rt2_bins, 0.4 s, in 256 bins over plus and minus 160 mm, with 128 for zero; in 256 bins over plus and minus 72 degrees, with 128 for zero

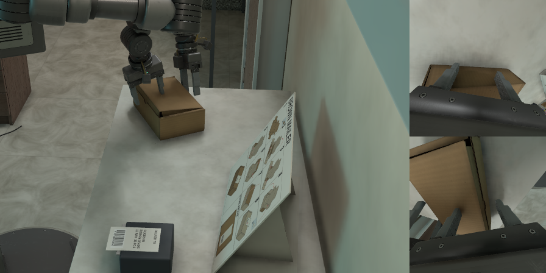R 444 -45 95, 22 15 -96, -97 -4 -23, 73. L 599 -12 66, -3 -34 -94, 4 -94 34, 76. Base. Camera -102 -1604 1010, 36 76 -54, 91 -41 3

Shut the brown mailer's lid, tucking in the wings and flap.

0 126 128 116 128 133 128 0 128 128 128 128 128 128 79 128 128 128
